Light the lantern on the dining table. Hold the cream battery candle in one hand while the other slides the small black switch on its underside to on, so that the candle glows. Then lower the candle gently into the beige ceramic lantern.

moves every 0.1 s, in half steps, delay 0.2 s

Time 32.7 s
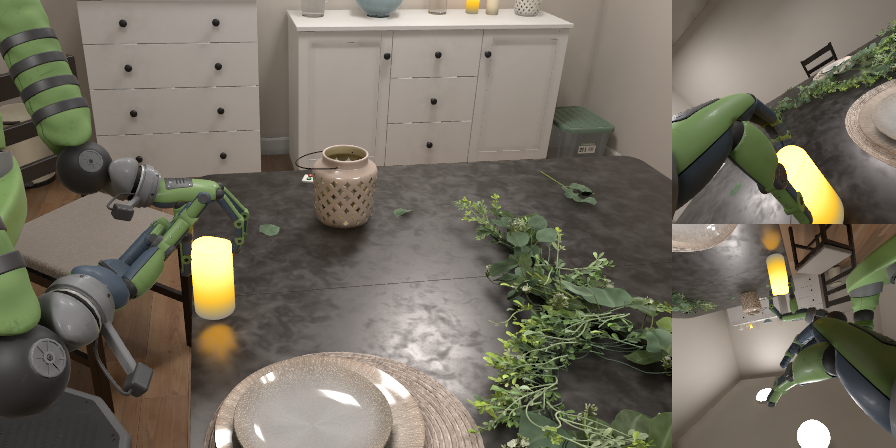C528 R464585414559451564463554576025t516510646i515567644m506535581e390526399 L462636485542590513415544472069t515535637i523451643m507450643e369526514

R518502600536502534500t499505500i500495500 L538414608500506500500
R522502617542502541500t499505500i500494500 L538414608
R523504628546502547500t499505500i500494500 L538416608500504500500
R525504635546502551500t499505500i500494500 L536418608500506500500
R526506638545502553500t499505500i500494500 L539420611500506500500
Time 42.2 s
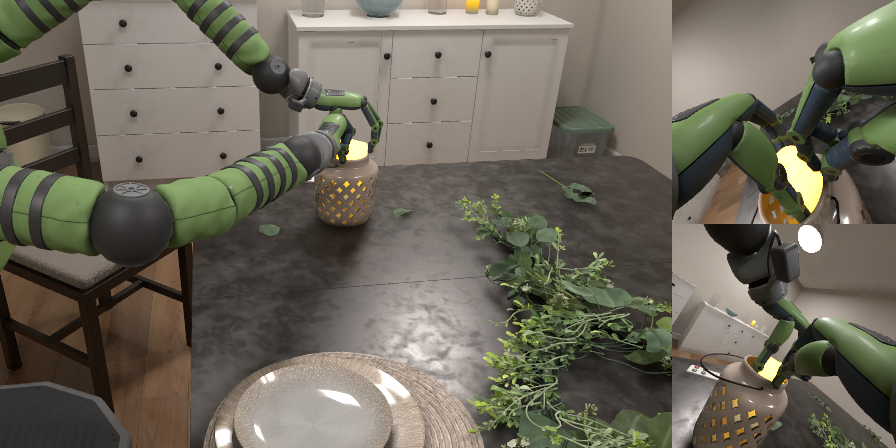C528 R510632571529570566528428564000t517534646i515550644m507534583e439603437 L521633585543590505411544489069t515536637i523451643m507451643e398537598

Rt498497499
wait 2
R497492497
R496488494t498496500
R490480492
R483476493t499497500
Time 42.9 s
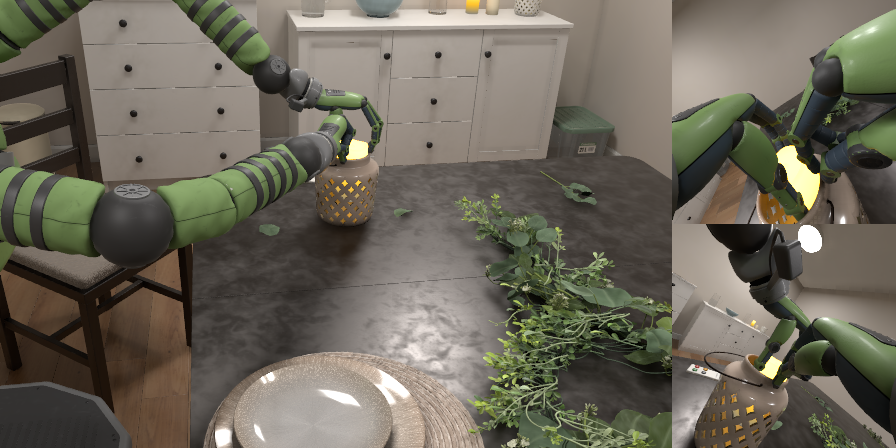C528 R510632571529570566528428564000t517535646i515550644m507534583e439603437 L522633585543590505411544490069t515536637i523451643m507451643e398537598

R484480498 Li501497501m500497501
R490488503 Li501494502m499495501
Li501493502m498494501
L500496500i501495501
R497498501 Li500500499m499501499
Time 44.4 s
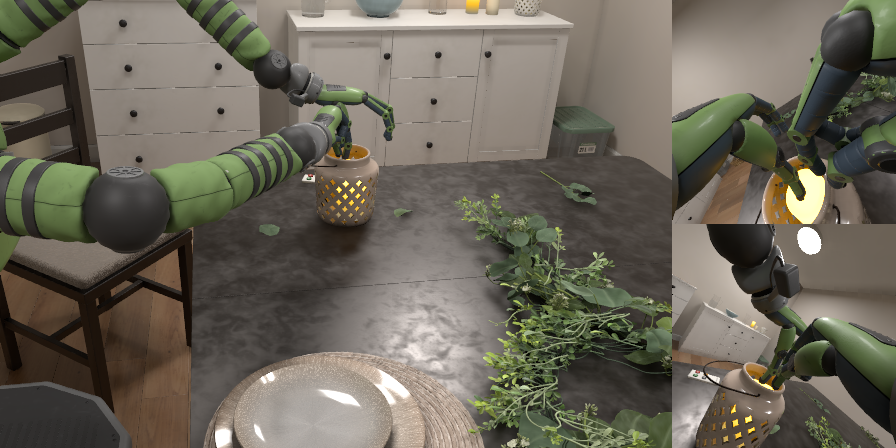C528 R507626569529570566528428564000t517533646i515550644m507534583e439595434 L522629585543590505411544489088t515511644i523407644m506409644e397535597

R462454424 L448398505t500506498
R463458422 L431408506m500499500
R466462430 L427422509
R472468441 L436438509
R478474454 L451454508
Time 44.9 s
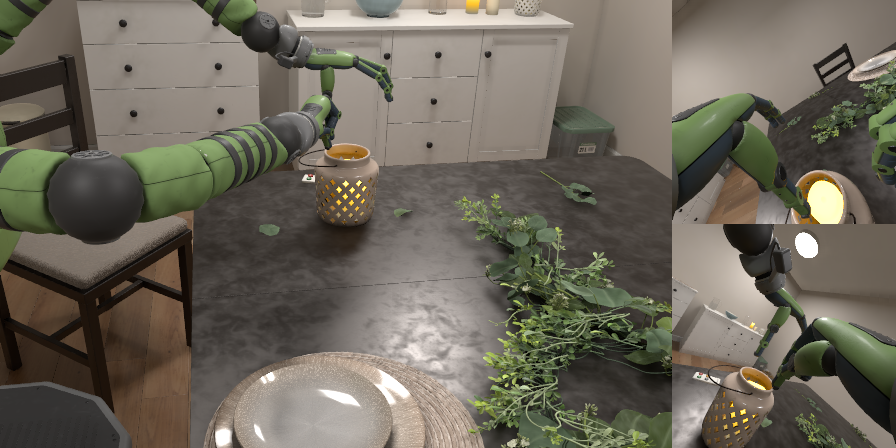C528 R501617556530570565528428564000t517533646i515550644m507534583e434585420 L515610585544590505411544489118t515527641i523390644m506390643e386522594

R484482470 L466468503
L480482501
R496494494 L489490500
R496498498
hold
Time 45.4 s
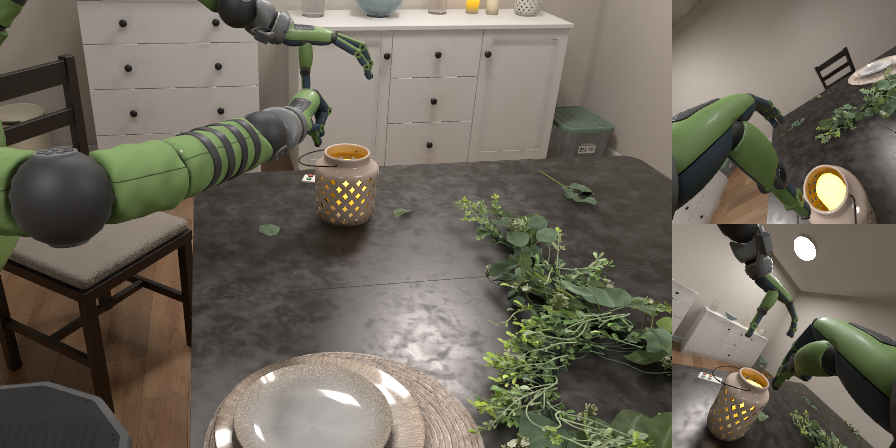C528 R497612546529570566528428564000t517533646i515550644m507534583e430581410 L505600586544590505411544489118t515528641i523390644m506390643e376514595

hold
hold
hold
hold
hold
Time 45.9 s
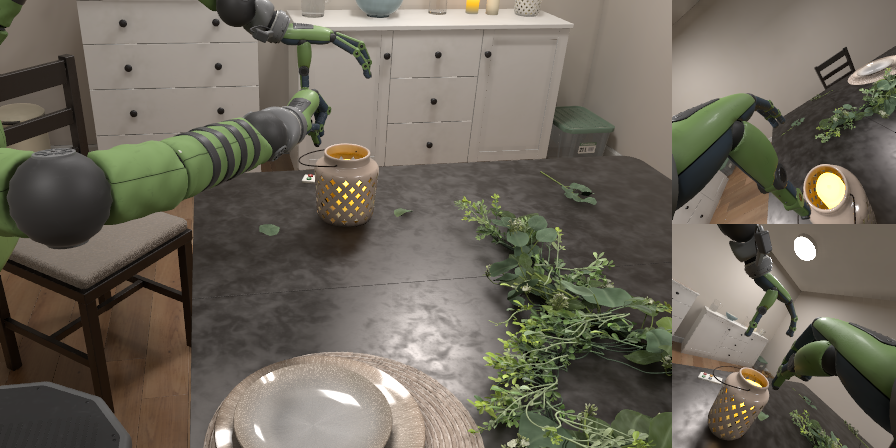C528 R497612546529570566528428564000t517533646i515550644m507534583e430581410 L505600586543590505411544489118t515528641i523390644m506390643e375513595

hold
hold
hold
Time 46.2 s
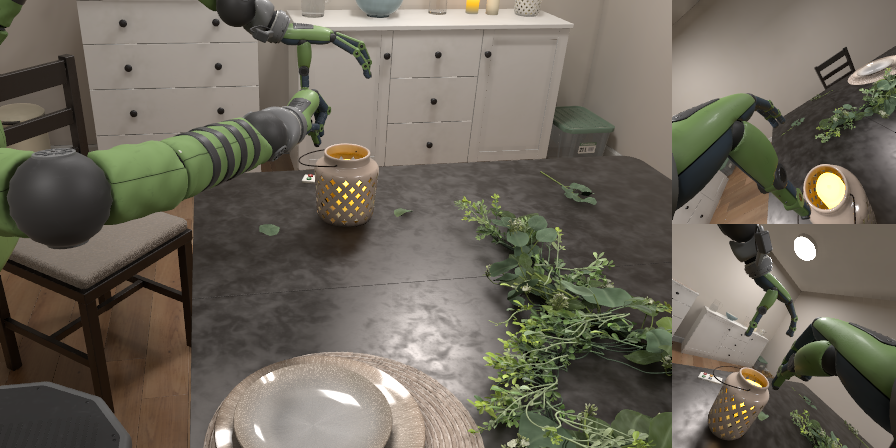C528 R497612546529570566528428564000t517533646i515550644m507534583e430581410 L505600586543590505411544489118t515528641i523390644m506390643e375513595

hold
Rm500500499
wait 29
Rt499499499
hold
hold
hold
hold
hold
Rt498497500
hold
hold
hold
hold
hold
hold
hold
hold
hold
hold
hold
hold
hold
hold
hold
hold
hold
hold
hold
hold
hold
hold
Rt499499499
hold
hold
hold
hold
hold
hold
hold
hold
hold
hold
hold
hold
Rt499497500
hold
hold
hold
hold
hold
hold
hold
hold
hold
hold
hold
hold
hold
hold
hold
hold
hold
hold
hold
hold
hold
hold
hold
hold
hold
Rt498498500
hold
hold
Rt499499500
hold
hold
hold
hold
hold
hold
hold
hold
hold
hold
hold
hold
hold
hold
hold
Rt499499499
hold
hold
hold
hold
hold
hold
hold
hold
hold
hold
Rt499497500
done
